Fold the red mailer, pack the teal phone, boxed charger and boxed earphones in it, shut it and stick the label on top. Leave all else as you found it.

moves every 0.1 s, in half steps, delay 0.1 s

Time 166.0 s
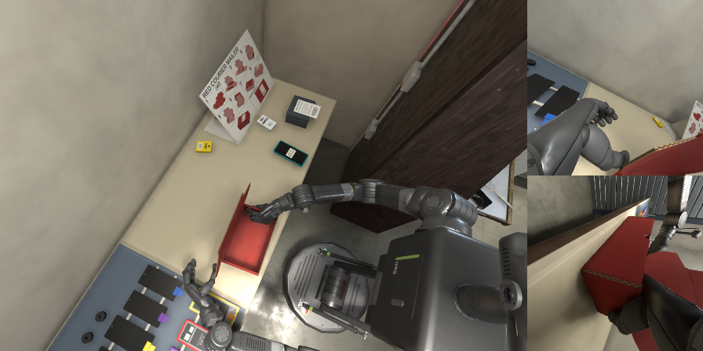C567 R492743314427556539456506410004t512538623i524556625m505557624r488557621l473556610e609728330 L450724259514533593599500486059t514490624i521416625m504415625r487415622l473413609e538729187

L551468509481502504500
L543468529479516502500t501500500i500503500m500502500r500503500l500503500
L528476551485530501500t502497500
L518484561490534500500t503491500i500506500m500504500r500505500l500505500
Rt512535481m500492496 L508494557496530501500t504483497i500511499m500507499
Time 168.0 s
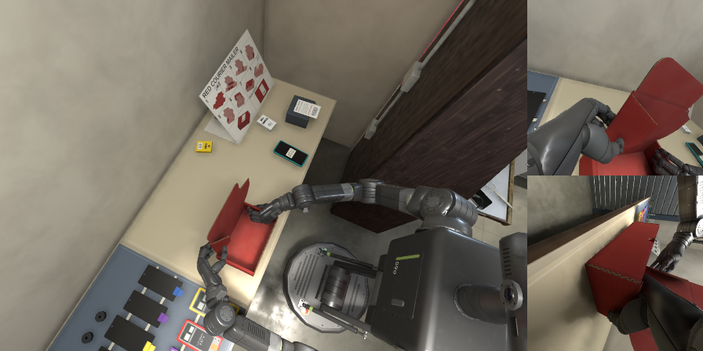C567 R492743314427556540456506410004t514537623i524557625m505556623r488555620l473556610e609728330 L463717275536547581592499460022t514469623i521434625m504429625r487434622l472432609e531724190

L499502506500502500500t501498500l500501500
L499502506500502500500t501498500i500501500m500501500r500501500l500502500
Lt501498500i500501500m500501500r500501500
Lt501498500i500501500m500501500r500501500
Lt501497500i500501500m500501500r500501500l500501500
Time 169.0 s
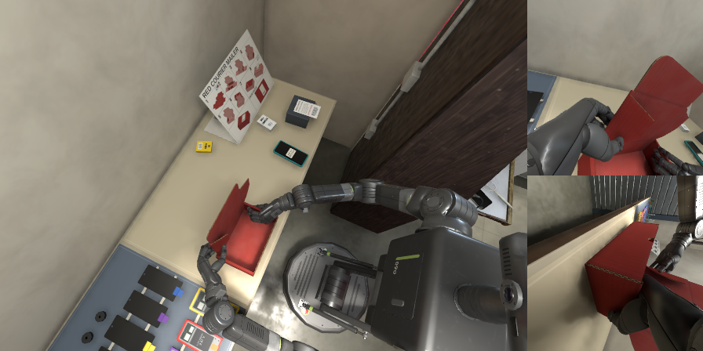C567 R492743314427556540456506410004t513538623i524557625m505556624r489555621l473556610e609728330 L463718275537547580591499459016t514466623i521436625m504433625r488438622l472435609e531724190

L495508497t501495499i500503499m500501500l500501500
L495512495t501494499m500501500
L495512495t501493498i500503499
L497510495t501492498i500504499m500502499r500501500l500501500
Lt501492498i500505499
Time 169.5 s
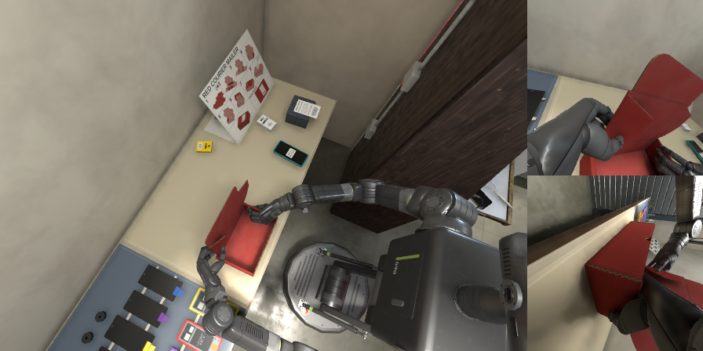C567 R491743314427556540456506410004t513538623i524557625m505557624r489556621l473556610e609729330 L462720274537547580591500459013t515464623i521438624m504434625r488438622l472436609e531724190

L498502500t501491498m500502500
Lt501491497i500506498m500502500r500501500l500501500
Lt501490497i500507498m500503500r500502500l500502500
Lt501490496i499508498
Lt501490496i499508498m500502499r500502500
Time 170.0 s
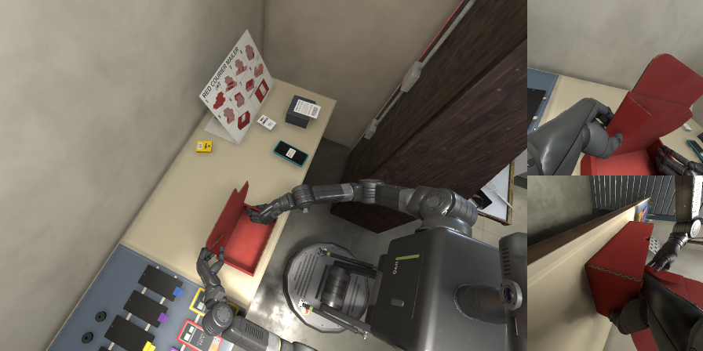C567 R491743314427556540456506410004t513538623i524557625m505557624r489556621l473556610e609729330 L462721274537547580591499459004t515459622i521441624m504438624r488440622l472438609e531725189

Lt501490496i499508497m500502499l500501500
Lt502489495i500509497m500502499r500502500
Lt502488495i500510497m500502500r500504499
Lt502487495m500502500
Lt502485494i500511496r501504498l500501500
L502498500t501488496i500509497
L502496500t501492497i500506498m500501500r500502499
L502494500498500498500t500497499i499502499r500501500
L502492500t500500499i499500500m500500499r499500500l500499500
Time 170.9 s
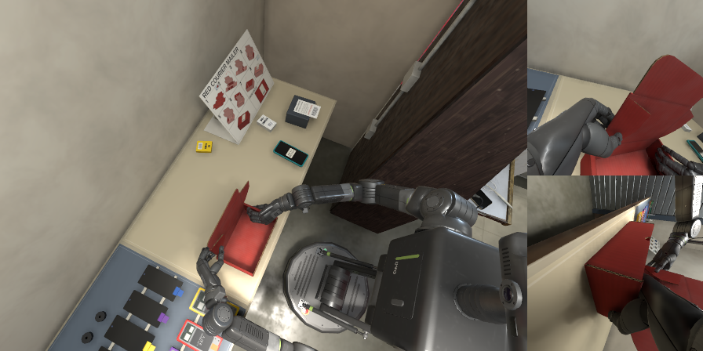C567 R491743314427556540456506410004t513538623i524557625m505557624r489556621l473556610e609729330 L462721274537547581591499459003t515459622i521441624m504440624r487441622l472440609e531725189

L504490499498500498500t500501500i500499500m500499500r500499500l500498500
L504490499498500498500t500499500i500501500r500501500l500499500
L504488499t501499500i500500499r500500499l500499500
L504488499498498498500t501500499i500499499m500498499r500499499l500497500
L505488497t501510500i500491500m500490500r500489499l499488500
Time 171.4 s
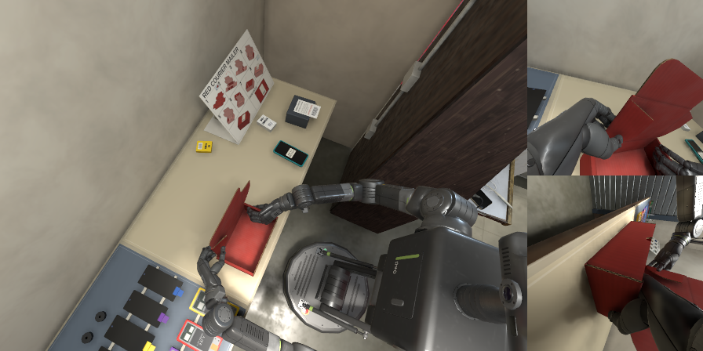C567 R492743314427556540456506410004t513538623i524557625m505557624r489556621l473556610e609729330 L463719274537547580591497459009t514463623i521439625m504438624r487439622l472439609e531724189

L505492497498500498500t501506500i500496501m500495501r501494499l500494500
L505494497t502512500i500492500m500492501r501491499l501492500
L505494497t502510501i500496501m500497501r500498500l501497500
L503496495t502516500i500492500m500492500r500493500l500492500
L502496492i500497500m500497500r500498500l500496500
